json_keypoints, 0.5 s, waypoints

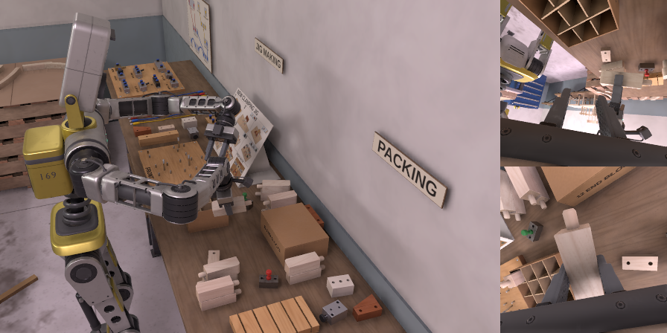R 463 -146 167, 22 26 -94, -17 -94 -30, 40. L 458 12 264, -48 -58 -66, 74 -67 5, 40. Base. Camera 110 -1416 1136, 27 81 -53, 95 -32 0
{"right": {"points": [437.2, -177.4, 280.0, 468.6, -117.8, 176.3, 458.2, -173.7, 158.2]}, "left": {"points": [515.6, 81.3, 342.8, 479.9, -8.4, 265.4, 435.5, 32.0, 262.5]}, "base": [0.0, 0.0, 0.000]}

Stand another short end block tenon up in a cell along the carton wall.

{"right": {"points": [372.5, -133.0, 300.9, 398.3, -62.8, 203.7, 430.2, -100.2, 197.9]}, "left": {"points": [518.1, 76.3, 343.2, 480.0, -16.9, 271.4, 433.6, 21.3, 271.6]}}
